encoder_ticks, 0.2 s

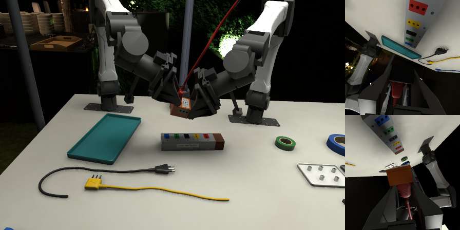R joints 29 5 102 40 32 -38, 315 -7 176, -17 88 -44, -97 -7 24, 41. L joints 28 -2 116 33 39 -35, 301 37 134, -7 -85 -53, 97 6 -23, 50. Camera 914 17 423, -89 -5 -45, -8 100 5
2381,2105,3214,2503,2406,1618,41,2371,2026,3371,2425,2491,1653,50

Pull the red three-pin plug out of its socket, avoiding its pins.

2381,2091,3239,2473,2400,1629,24,2371,2026,3371,2427,2494,1652,40
